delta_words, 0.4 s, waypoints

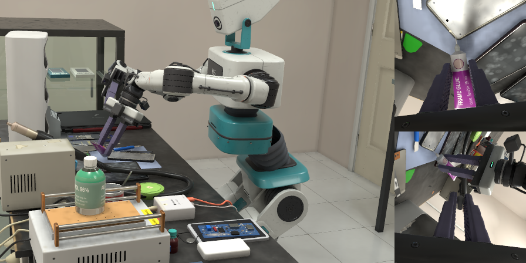R -291 477 2024, 1 28 -96, 44 -86 -25, 13. L -281 597 1834, -42 87 -25, 82 24 -52, 30. Base. Camera 646, 1 27 96, 100 -5 0

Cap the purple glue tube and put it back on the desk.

R down 1 near 1 tipaway 0 close 3 L right 8 near 6 tipaway 0 close 1 B500500500
